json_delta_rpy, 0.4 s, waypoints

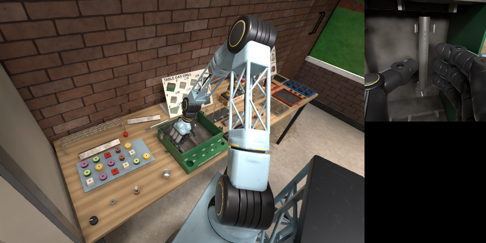R 485 -332 77, 6 18 -98, 32 93 19, 24, tips 0 -24 175, 30 23 178, 0 23 178, -30 23 178. Base. Camera 106 316 947, 37 -63 -68, -82 -57 9

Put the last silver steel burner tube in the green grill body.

{"arm": {"position": {"x": 21.8, "y": -5.7, "z": 69.6}, "rotation": {"roll": -1.0, "pitch": 0.5, "yaw": -23.2}, "grip": 0.17, "thumb": {"thumb_x": 0.0, "thumb_y": -1.0, "thumb_z": 0.2}, "index": {"index_x": 0.0, "index_y": 0.6, "index_z": 0.0}, "middle": {"middle_x": 0.0, "middle_y": -0.5, "middle_z": -0.1}, "ring": {"ring_x": 0.0, "ring_y": -0.4, "ring_z": -0.1}}}
